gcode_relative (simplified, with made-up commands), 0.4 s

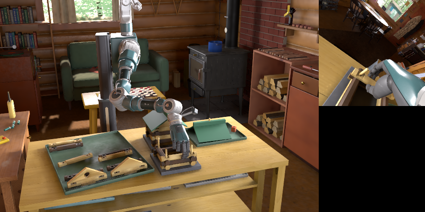R 258 -776 71, 0 -3 -100, 16 -99 3, 17, tips 15 31 124, 23 62 125, 7 63 126, -10 43 56, -22 42 51. Base. Camera 8 -2160 810, 10 94 -34, 99 -11 -2

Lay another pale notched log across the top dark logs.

G91 G1 X0.5 Y-0.8 Z0.7 A0.0 B0.0 C0.0 S23.7
M100 (thumb) -1.9 -19.6 5.1
M100 (index) 1.5 13.0 3.2
M100 (middle) 0.8 12.1 3.5
